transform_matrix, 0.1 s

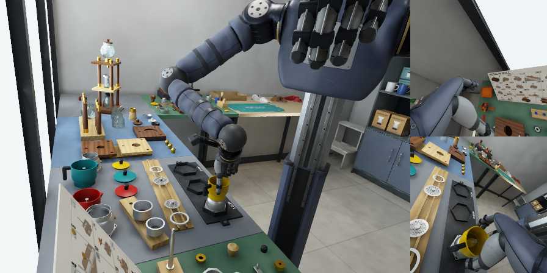R 247 -210 106, 0 0 -100, -91 -41 0, 78, tips 15 1 124, 24 93 126, 6 93 126, -10 40 66, -21 39 60. L 630 40 536, 0 0 -100, -100 0 0, 96, tips 15 12 123, 21 -106 124, 4 -106 125, -13 -107 122, -28 -104 102. Base. Camera 949 86 538, -83 -43 -35, -50 86 11
right matrix: 0.414 -0.910 -0.003 0.247 -0.910 -0.414 0.003 -0.210 -0.004 0.001 -1.000 0.106; gripper: 0.078; thumb: 0.015 0.001 0.124; index: 0.024 0.093 0.126; middle: 0.006 0.093 0.126; ring: -0.010 0.040 0.066; little: -0.021 0.039 0.060
left matrix: 0.001 -1.000 -0.001 0.630 -1.000 -0.001 0.000 0.040 0.000 0.001 -1.000 0.536; gripper: 0.096; thumb: 0.015 0.012 0.123; index: 0.021 -0.106 0.124; middle: 0.004 -0.106 0.125; ring: -0.013 -0.107 0.122; little: -0.028 -0.104 0.102
base: 0.000 0.000 0.000

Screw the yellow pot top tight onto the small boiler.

right matrix: 0.413 -0.911 -0.003 0.249 -0.911 -0.413 0.003 -0.210 -0.004 0.001 -1.000 0.106; gripper: 0.055; thumb: 0.015 0.013 0.124; index: 0.024 0.082 0.126; middle: 0.006 0.081 0.126; ring: -0.010 0.040 0.065; little: -0.021 0.039 0.059
left matrix: 0.001 -1.000 -0.002 0.630 -1.000 -0.001 0.000 0.039 0.000 0.002 -1.000 0.536
